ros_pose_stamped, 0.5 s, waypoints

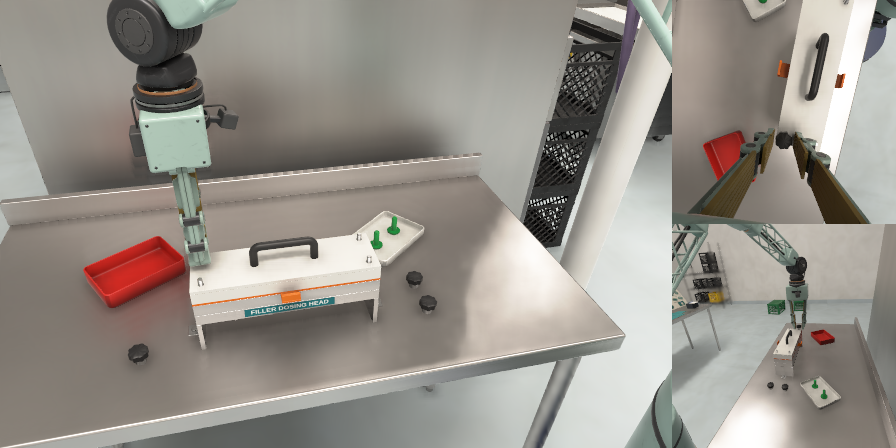R 740 -448 1015, 0 0 -100, -5 100 0, 38. Base. Camera 674 234 1505, -19 -80 -57, -97 23 1
pose: {position: {x: 0.7405, y: -0.4481, z: 1.0147}, orientation: {x: 0.023, y: -1.000, z: 0.000, w: 0.000}}
gripper: {position: 0.0379}
base: {forward: 0.0000, left: 0.0000, turn_left: 0.000}

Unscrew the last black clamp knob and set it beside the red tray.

pose: {position: {x: 0.7401, y: -0.4484, z: 1.0149}, orientation: {x: 0.275, y: -0.961, z: 0.000, w: 0.000}}
gripper: {position: 0.0000}
base: {forward: -0.0003, left: 0.0001, turn_left: 0.000}
